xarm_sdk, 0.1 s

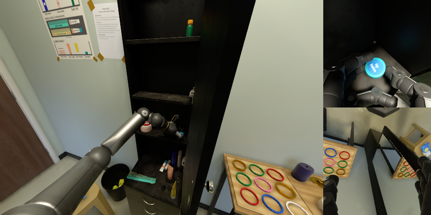R 279 -242 625, 21 31 -93, -44 87 20, 126, tips 0 -75 145, 23 74 147, 0 74 147, -23 74 147. L 749 82 336, 50 -56 -67, -75 -67 0, 28, tips 0 21 144, 23 -15 146, 0 -26 149, -23 21 106. Base. Head 17 25. Camera 142 27 816, 86 27 -43, 30 -95 0
right.set_servo_cartesian([278.9, -242.3, 625.4, 168.0, 18.9, -157.1])
right.set_gripper_position(850)
right.move_thumb(0.0, -75.3, 145.1)
right.move_index(23.0, 73.6, 146.7)
right.move_middle(0.0, 73.6, 146.7)
right.move_ring(-23.0, 73.6, 146.7)
left.set_servo_cartesian([749.3, 82.3, 335.5, 179.7, -48.2, -48.0])
left.set_gripper_position(192)
left.move_thumb(0.0, 20.6, 143.8)
left.move_index(23.0, -14.6, 146.2)
left.move_middle(0.0, -25.5, 149.4)
left.move_ring(-23.0, 20.7, 106.3)
base.move(0.0, 0.0, 0.0)
head.move(17.3, 25.1)

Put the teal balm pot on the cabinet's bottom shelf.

right.set_servo_cartesian([278.9, -242.4, 625.4, 168.0, 18.9, -157.1])
left.set_servo_cartesian([747.0, 82.8, 334.6, 179.7, -48.2, -47.9])
left.set_gripper_position(94)
left.move_thumb(0.0, 13.0, 141.3)
left.move_index(23.0, -14.5, 146.3)
left.move_middle(0.0, -15.6, 146.9)
left.move_ring(-23.0, 20.7, 106.8)
